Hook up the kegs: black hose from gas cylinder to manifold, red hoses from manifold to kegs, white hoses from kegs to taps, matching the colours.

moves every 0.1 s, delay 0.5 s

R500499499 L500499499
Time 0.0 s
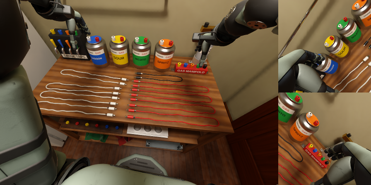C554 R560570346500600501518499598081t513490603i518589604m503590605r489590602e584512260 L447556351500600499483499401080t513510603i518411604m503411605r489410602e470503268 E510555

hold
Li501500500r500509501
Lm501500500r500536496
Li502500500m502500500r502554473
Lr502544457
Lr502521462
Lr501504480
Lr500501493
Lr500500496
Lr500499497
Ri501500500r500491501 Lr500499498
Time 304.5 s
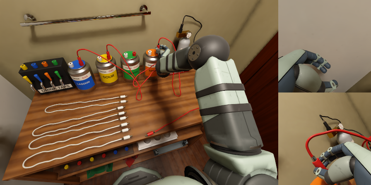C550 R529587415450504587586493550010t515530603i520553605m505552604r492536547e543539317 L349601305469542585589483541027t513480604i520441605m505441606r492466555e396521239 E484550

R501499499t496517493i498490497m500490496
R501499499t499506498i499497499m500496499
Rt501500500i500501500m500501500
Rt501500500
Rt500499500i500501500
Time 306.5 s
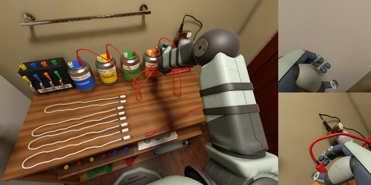C550 R530584415449508586586500551024t513521605i520558605m505557605r492534554e545533313 L349600305469542585589483541027t513480604i520441605m505441606r492466555e396521238 E484550

R502487499
R502484498i500499500
R502486498
R501491499
hold
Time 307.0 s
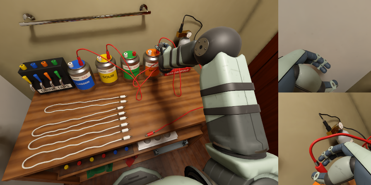C550 R530584415449509585586500551024t513521605i520558605m505557605r492534556e545533313 L349600305469542585589483541027t513480604i520441605m505441606r492466555e396521238 E484550

hold
Rt500502500i500498500m500499501
Rt500506500i500495500m500496501
Ri500494500m500495500
Rt500506500i500494500m500494500
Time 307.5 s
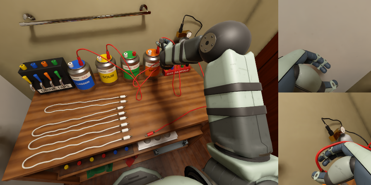C550 R531578414449509586586500551023t513522605i520557605m505557605r492534556e546529311 L349600305469542585589483541027t513480604i520441605m505441606r492466555e396521238 E484550

Rt500505500i500494500m500494500
Rt500505500i500494500m500494500
Rt500505500i500494500m500494500
Rt500506500i500494500m500494500
Rt500507499i499493498m500499499
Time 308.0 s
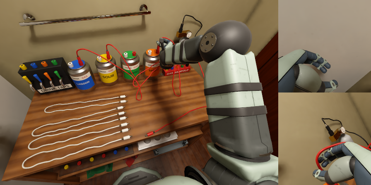C550 R531578414449509585586500551013t513527605i520552606m505554606r492534556e546529311 L349600305469542585589483541027t513480604i520441605m505441606r492466555e396521238 E484550

Rt500506499i499492498
Rt501514495i498492497m500492496r500500499
Rt502523491i496488496m499487495r500500497
R501501499t503530486i495485494m499484493
R500505499t502527489i495487495m498487494
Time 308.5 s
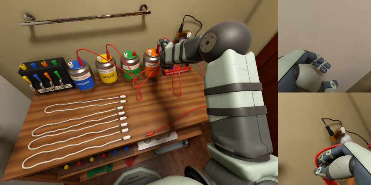C550 R531578414449509585586500551003t513530606i521546607m505547607r492534556e546529311 L349600305469542585589483541027t513480604i520441605m505441606r492466555e396521238 E484550

R500510500t503528488i498487494m500487493r500500498
R500515500t505530486i501486494m502486493r500500498
R500517500r500500498
R500519500r500500498
R500520500m498486492r500500498
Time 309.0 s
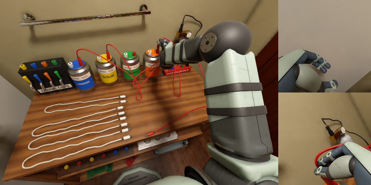C550 R531578415449508586586499551000t511531606i516543606m503546606r492534553e546529311 L348600305469542585589483541027t513480604i520441605m505441606r492466555e396521238 E484550

R500522500r500500498
R501525500r500501498
R501529500
R500532500
Rr500501499
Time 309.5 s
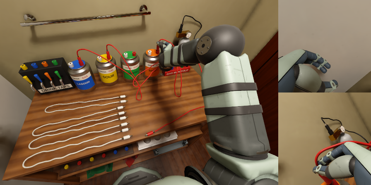C549 R530580415449506586586499551000t517532606i519544606m508545606r492534550e545532314 L348601306469542585589483541027t513480604i520441605m505441606r492466555e396521239 E484550

hold
hold
R501526499
R502521499
R502515500
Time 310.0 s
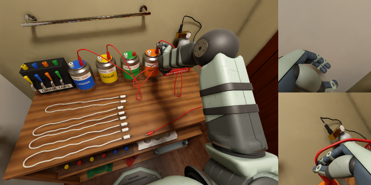C549 R530582416449503586586498551000t517532606i518544606m506546606r492535548e545535316 L348601306469541585589483541027t513480604i520441605m505441606r492466555e396522240 E484550

R502510500
R502504499e497495497
R502499499t499529486
R502494499t499526488i498486494m499487493
R502493499t498517493i500492497m499493496r500500501
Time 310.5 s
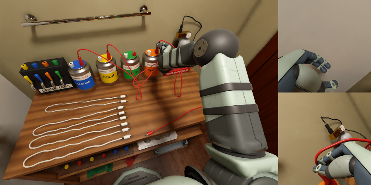C549 R530582416449504586586498551000t517533606i518545606m506546606r492536547e545535316 L349601306469542585589483541027t513480604i520441605m505441606r492466555e396522240 E484550

R502494499t497501497i503504499m501505498r500499504
R502495499t498489499i504513500m503512500r500500506
Rt496487499i503516499m501513500r500500506
Rt498487500m501510501r500499504
Rt499494500i502507499m501504500r500498503
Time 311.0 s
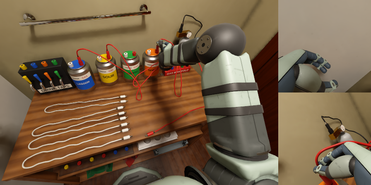C550 R530580415449509585586499551000t516533606i516545606m504545606r492536547e545531312 L349601305469542585589483541027t513480604i520441605m505441606r492466555e396521238 E484550

Rt500499500i501504499
hold
R503499496i500502500
R506499491i500501501
R510500485i500500501
